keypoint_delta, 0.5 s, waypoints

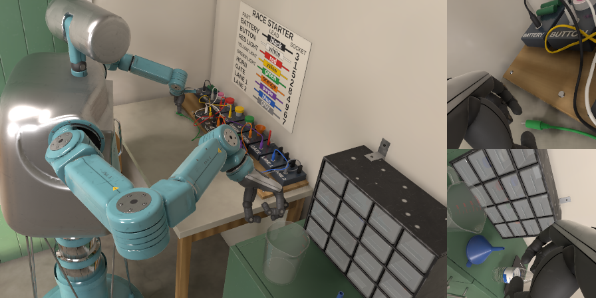R 163 697 707, 14 87 -48, 96 0 29, 12, tips 17 28 107, 17 66 108, 7 43 74. L -108 965 1642, 0 100 -1, 15 -1 -99, 17, tips 17 -23 107, 17 -66 108, 6 -44 74. Base. Camera 994, 5 58 82, 100 -9 0

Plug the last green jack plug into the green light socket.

R500500500t500500500i500501500m500500500 L522504497441496527458494503t500492498i500505498m500500498 B500500500
